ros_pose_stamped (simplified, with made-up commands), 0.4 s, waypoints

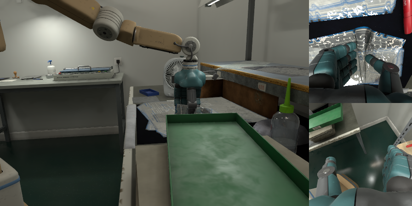R 594 -308 183, 52 51 -68, 49 -84 -25, 156, tips 0 -96 181, 43 93 184, 14 93 184, -14 93 184, -43 93 184. L 430 697 35, -2 0 -100, 67 -74 -1, 26, tips 0 29 179, 43 -23 183, 14 -23 183, -14 -23 183, -43 -23 183. Camera 942 -116 314, -63 74 -24, 76 65 -3
right_pose: {position: {x: 0.5937, y: -0.3075, z: 0.1830}, orientation: {x: -0.897, y: -0.192, z: -0.337, w: 0.211}}
right_gripper: {position: 0.1564}
right_thumb: {thumb_x: 0.0000, thumb_y: -0.0958, thumb_z: 0.1806}
right_index: {index_x: 0.0427, index_y: 0.0929, index_z: 0.1837}
right_middle: {middle_x: 0.0142, middle_y: 0.0929, middle_z: 0.1837}
right_ring: {ring_x: -0.0142, ring_y: 0.0929, ring_z: 0.1837}
right_little: {little_x: -0.0427, little_y: 0.0929, little_z: 0.1837}
left_pose: {position: {x: 0.4300, y: 0.6973, z: 0.0348}, orientation: {x: -0.934, y: -0.358, z: 0.009, w: 0.002}}
left_gripper: {position: 0.0262}
left_thumb: {thumb_x: 0.0000, thumb_y: 0.0287, thumb_z: 0.1789}
left_index: {index_x: 0.0427, index_y: -0.0233, index_z: 0.1828}
left_middle: {middle_x: 0.0142, middle_y: -0.0233, middle_z: 0.1828}
left_ring: {ring_x: -0.0142, ring_y: -0.0234, ring_z: 0.1828}
left_little: {little_x: -0.0427, little_y: -0.0233, little_z: 0.1828}

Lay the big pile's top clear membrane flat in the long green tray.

right_pose: {position: {x: 0.5939, y: -0.3071, z: 0.1830}, orientation: {x: -0.897, y: -0.192, z: -0.338, w: 0.211}}
left_pose: {position: {x: 0.4298, y: 0.6959, z: 0.0315}, orientation: {x: -0.933, y: -0.359, z: 0.008, w: -0.001}}
left_gripper: {position: 0.0161}
left_thumb: {thumb_x: 0.0000, thumb_y: 0.0200, thumb_z: 0.1762}
left_index: {index_x: 0.0427, index_y: -0.0182, index_z: 0.1816}
left_middle: {middle_x: 0.0142, middle_y: -0.0182, middle_z: 0.1816}
left_ring: {ring_x: -0.0142, ring_y: -0.0182, ring_z: 0.1816}
left_little: {little_x: -0.0427, little_y: -0.0182, little_z: 0.1816}
